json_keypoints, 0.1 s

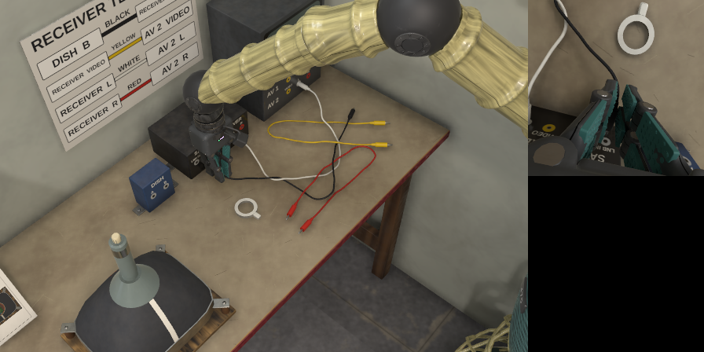R 840 -208 72, -3 0 -100, 46 89 -1, 10. Base. Camera 465 620 1119, 20 -61 -77, -96 -27 -3
{"arm": {"points": [843.2, -208.7, 191.9, 832.6, -221.8, 72.1, 846.5, -194.9, 71.8]}, "base": [0.0, 0.0, 0.000]}

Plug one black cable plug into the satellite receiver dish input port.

{"arm": {"points": [848.5, -212.8, 179.6, 839.9, -223.6, 59.7, 851.8, -200.7, 59.5]}, "base": [0.1, 0.0, 0.000]}
